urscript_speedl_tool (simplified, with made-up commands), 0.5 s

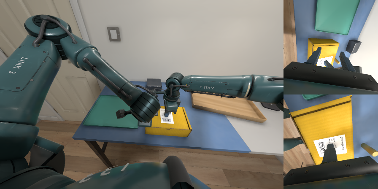R 135 415 327, 0 100 0, 7 0 100, 0. L 18 348 285, 5 81 59, 7 -59 81, 60. Base. Head 17 40. Camera 501, 0 64 77, 100 0 0

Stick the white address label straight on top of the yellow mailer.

right: speedl(in_tool([0.000, -0.055, -0.022, 0.00, 0.00, 0.00]), a=5)
right: rq_move(255)
left: speedl(in_tool([0.134, 0.094, -0.001, 0.19, -0.02, 0.00]), a=5)
left: rq_move(115)
set_base([0.000, 0.000, 0.000])
set_head([0.00, 0.00])
